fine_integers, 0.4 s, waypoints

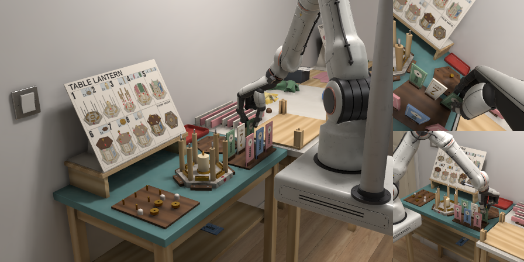R 543 -299 108, 0 1 -100, 100 8 0, 11, tips 22 50 177, 34 82 178, 9 82 178, -14 57 94, -30 55 84. Base. Camera -338 1160 720, 58 -73 -35, -79 -61 -3
54334,-29910,10808,-21255,-23054,-81,1061,2161,4991,17681,3354,8183,17837,863,8181,17828,-1371,5747,9357,-2993,5547,8415,0,0,0

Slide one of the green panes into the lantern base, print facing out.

54317,-29830,10847,-21535,-22824,-17,0,2166,5631,17683,3359,7412,17846,864,7402,17834,-1377,5756,9348,-2960,5540,8424,31,7,-7
